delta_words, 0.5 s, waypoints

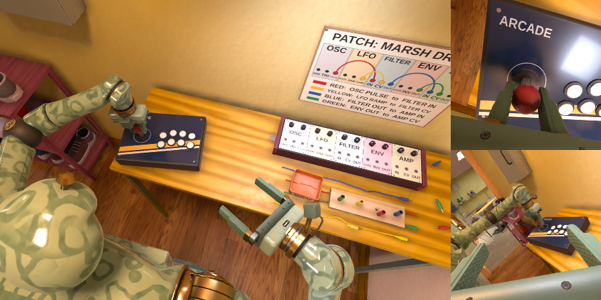R 30 570 176, -72 12 69, 68 33 65, 110. L -322 800 495, 0 100 -1, 100 0 -8, 32. Base. Camera 897, -2 89 46, 100 2 0

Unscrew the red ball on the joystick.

R right 0 tipaway 0 L left 1 up 1 near 1 ccw 62 tipleft 1 close 32 B500499500
